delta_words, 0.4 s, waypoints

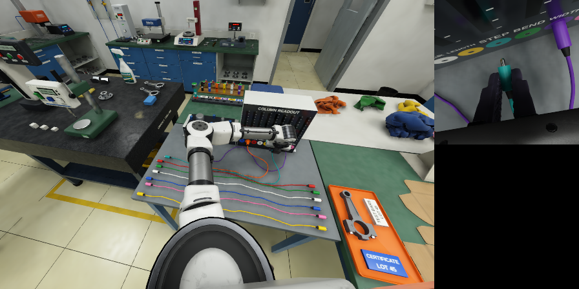R 309 614 518, 11 91 41, 96 1 -27, 13. Base. Camera 675, 0 74 67, 100 0 0

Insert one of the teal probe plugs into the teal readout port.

R right 3 down 1 away 5 ccw 2 close 13 B500500500
